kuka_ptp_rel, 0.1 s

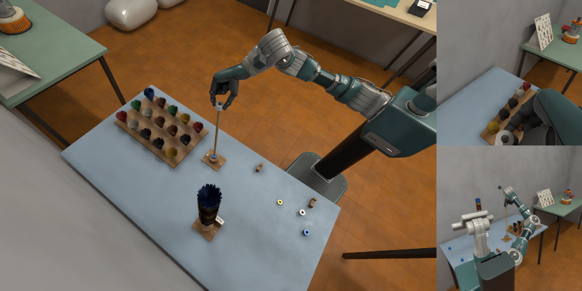R joints 115 61 -76 74 -120 93 -103, 612 -466 399, 42 19 -89, 42 -91 1, 10, tips 16 29 124, 15 62 126, 7 45 62, -10 43 56, -22 41 51. Torso joints 506. Base. Camera 938 -173 898, -38 -32 -87, -73 68 6

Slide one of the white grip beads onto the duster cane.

PTP_REL {A1 -1.63, A2 1.41, A3 -0.14, A4 2.05, A5 0.06, A6 -1.16, A7 1.27}
GRIP(0.0)
